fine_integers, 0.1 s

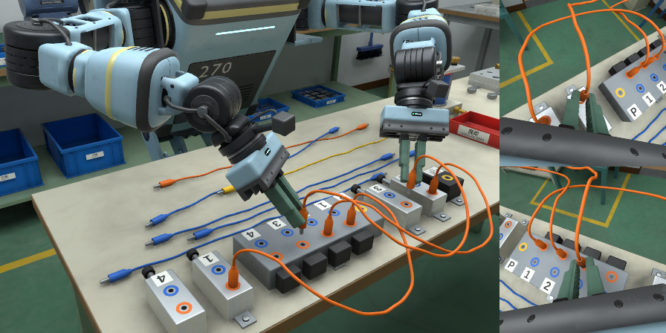R 669 -242 892, 53 37 -76, 58 -82 0, 12. L 685 6 892, 47 -45 -76, -69 -72 0, 11. Base. Camera 1092 -629 1274, -72 51 -47, 57 82 1
66859,-24198,89208,-26379,-8394,-9650,1151,68516,596,89174,25280,-10154,9319,1149,0,0,0

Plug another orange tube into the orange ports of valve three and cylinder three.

66766,-24236,88368,-26405,-8420,-9618,43,68366,636,88290,25314,-10195,9274,0,-2,8,0
